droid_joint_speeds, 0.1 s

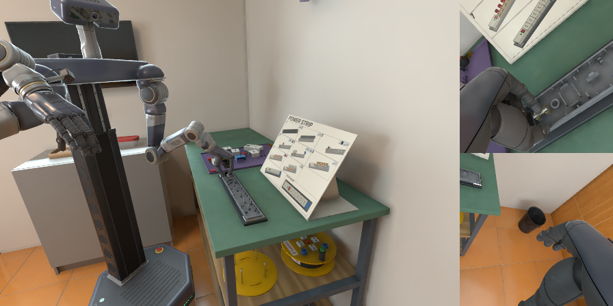R joints 85 81 -43 134 94 -100 35, 321 -261 312, 0 0 -100, 98 17 0, 96, tips 15 -12 123, 21 106 124, 4 106 125, -13 107 122, -28 104 102. L joints 18 -5 -20 118 -27 -85 40, 398 263 36, 1 0 -100, -73 -68 -1, 6, tips 15 -32 124, 15 -62 126, 7 -44 74, -10 -40 66, -21 -39 59. Torso joints 560. Base. Camera 911 -516 454, -50 80 -33, 86 51 -6

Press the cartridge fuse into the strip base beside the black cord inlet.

[0.01, -0.01, 0.00, 0.00, 0.00, 0.00, 0.00, 0.00, 0.000, 0.000, 0.000, 0.000, 0.000, 0.000, 0.000, 0.000, 0.000, 0.000, 0.000, 0.000, 0.000, 0.000, 0.000, 0.02, 0.28, 0.03, 0.20, 0.11, -0.42, -0.20, 0.93, 0.000, 0.000, 0.000, 0.000, 0.000, 0.000, 0.000, 0.000, 0.000, 0.000, 0.000, 0.000, 0.000, 0.000, 0.000, 0.001, 0.000, 0.000, 0.00]
